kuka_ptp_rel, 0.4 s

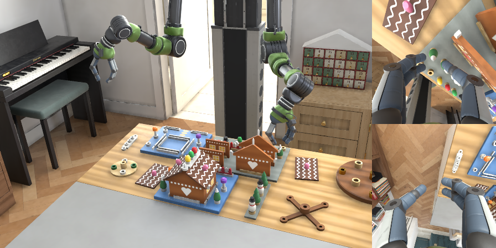R joints 15 5 120 -35 -90 -128, 499 -407 292, 19 -8 -98, -23 96 -13, 29, tips 0 -24 145, 12 23 146, -12 23 146. L joints 30 -1 95 39 -86 101, 451 352 92, 0 0 -100, 65 -76 0, 31, tips 0 25 145, 12 -23 147, -12 -23 146. Torso joints 744. Base. Camera 1863 635 951, -79 -39 -48, -41 91 -7

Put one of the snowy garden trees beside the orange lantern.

R: GRIP(29.8)
L: PTP_REL {A1 -0.08, A2 0.11, A3 -2.54, A4 0.12, A5 1.95, A6 -2.15}
L: GRIP(30.7)
